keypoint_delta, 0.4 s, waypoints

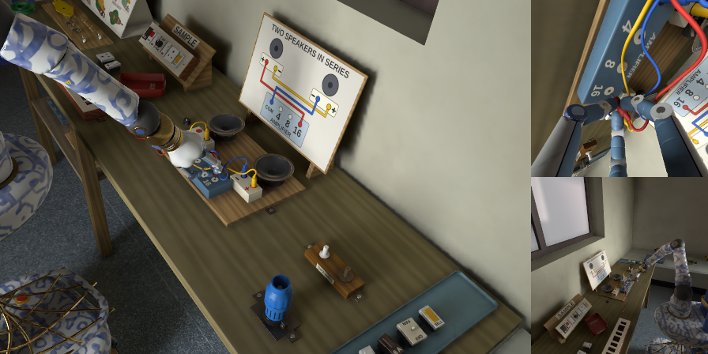R -69 767 907, 57 76 31, 63 -65 43, 8, tips 0 -12 147, 12 3 145, -11 3 145. Base. Camera 850, 5 65 76, 100 -8 0

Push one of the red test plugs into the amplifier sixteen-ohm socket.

R500508500505495504495505497t500502499i487498493m512498494 B500500500
